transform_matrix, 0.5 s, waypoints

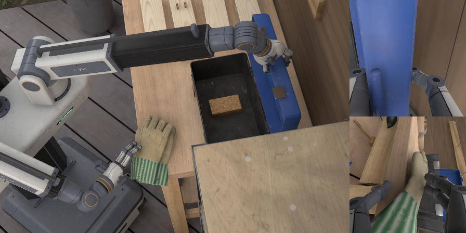R 399 183 891, 1 98 -21, 1 21 98, 60, tips 0 -39 145, 12 38 146, -12 38 146. L 713 611 1183, 34 46 -82, 57 59 57, 10, tips 0 -2 144, 12 -29 145, -12 -30 145. Camera 1050 -245 2496, -34 34 -88, 80 59 -8
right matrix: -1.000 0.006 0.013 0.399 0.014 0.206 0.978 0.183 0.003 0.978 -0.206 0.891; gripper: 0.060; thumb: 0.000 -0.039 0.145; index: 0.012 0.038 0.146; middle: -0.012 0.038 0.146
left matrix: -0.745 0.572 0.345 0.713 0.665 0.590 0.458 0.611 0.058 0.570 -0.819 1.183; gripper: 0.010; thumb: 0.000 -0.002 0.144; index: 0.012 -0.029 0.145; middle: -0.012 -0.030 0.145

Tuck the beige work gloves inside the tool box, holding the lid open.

right matrix: -1.000 0.007 0.016 0.398 0.017 0.206 0.978 0.185 0.003 0.978 -0.206 0.891; thumb: 0.000 -0.040 0.145
left matrix: -0.746 0.568 0.348 0.715 0.664 0.588 0.463 0.613 0.058 0.576 -0.816 1.180; gripper: 0.000; thumb: 0.000 -0.006 0.142; middle: -0.012 -0.029 0.145
